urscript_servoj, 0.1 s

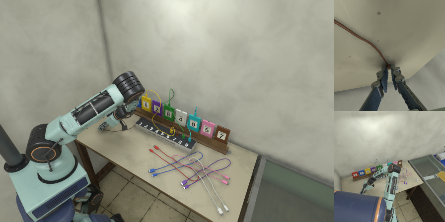R joints 26 59 44 116 8 34 60, 348 251 23, -34 62 -70, -87 -49 0, 11. Torso joints 347. Base. Camera -19 -635 865, 57 53 -62, 70 -72 3
servoj([0.4579, 1.0281, 0.7671, 2.0270, 0.1460, 0.5944, 1.0478])
rq_move(235)
set_torso([0.347])
set_base([0.000, 0.000, 0.0000])

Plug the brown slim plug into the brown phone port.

servoj([0.4752, 0.9926, 0.7839, 2.0368, 0.1572, 0.6142, 1.0519])
rq_move(255)
